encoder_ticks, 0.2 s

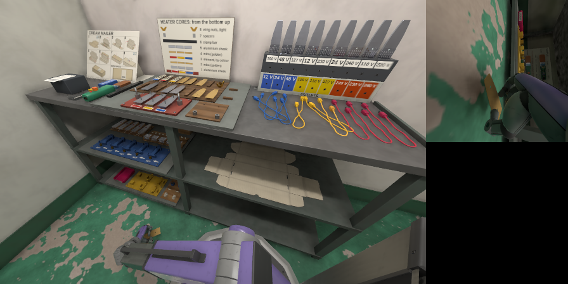R joints -34 53 183 -58 -69 67, 561 154 43, -18 -62 -77, 96 -28 0, 13, tips 17 25 104, 17 71 105, 6 35 81, -8 30 74, -18 31 66. Torso joints 109. Base. Camera 20 115 1101, 59 -52 -62, -66 -75 0
1659,2648,183,1388,1267,2810,13,17,25,104,17,71,105,6,35,81,-8,30,74,-18,31,66,109,0,0,2048

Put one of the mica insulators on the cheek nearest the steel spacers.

1659,2648,184,1388,1267,2810,10,17,26,104,17,70,104,6,35,82,-9,30,73,-17,31,67,136,0,0,2048
